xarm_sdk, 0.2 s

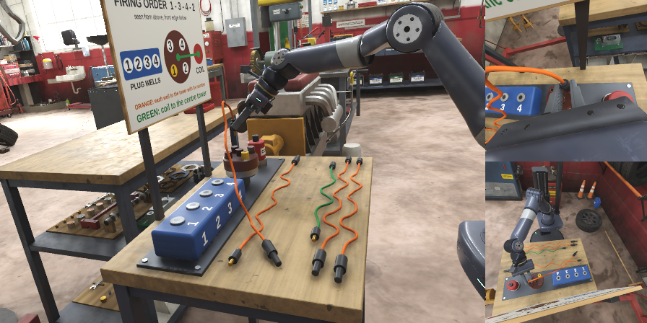R 710 -285 984, 70 5 -71, 7 -100 0, 17. Camera 488 740 1221, 20 -93 -32, -98 -17 -10
arm.set_servo_cartesian([709.9, -285.3, 984.1, 179.7, -44.8, 4.5])
arm.set_gripper_position(134)

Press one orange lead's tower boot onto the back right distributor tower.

arm.set_servo_cartesian([716.0, -286.0, 973.2, 179.4, -45.0, 4.8])
arm.set_gripper_position(2)
